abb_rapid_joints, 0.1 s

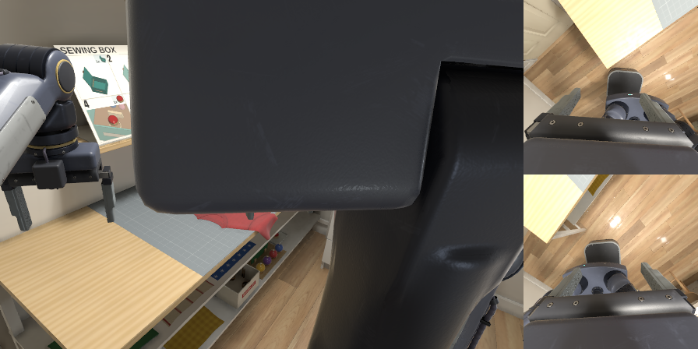R joints -22 10 18 67 -20 115 34, 352 -133 376, 0 0 -100, 0 -100 0, 110. L joints -21 10 2 62 -21 115 15, 387 222 376, 0 0 -100, 0 -100 0, 110. Torso joints 437. Base. Camera -86 75 684, 84 -31 -45, -30 -95 9
T_ROB_R: MoveAbsJ [-22.5,10.4,18.1,67.4,-20.2,114.8,34.0], vmax, fine, tool0;
T_ROB_R: g_MoveTo 110.0;
T_ROB_L: MoveAbsJ [-21.5,9.7,1.6,62.2,-20.6,114.8,15.5], vmax, fine, tool0;
T_ROB_L: g_MoveTo 110.0;
Set_torso [437.3];
Set_base [0.0,0.0,0.0];

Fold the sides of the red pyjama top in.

T_ROB_R: MoveAbsJ [-22.4,10.4,18.1,67.4,-20.2,114.8,34.0], vmax, fine, tool0;
T_ROB_L: MoveAbsJ [-21.5,9.8,1.6,62.1,-20.6,114.9,15.5], vmax, fine, tool0;
Set_base [7.4,-15.8,0.8];
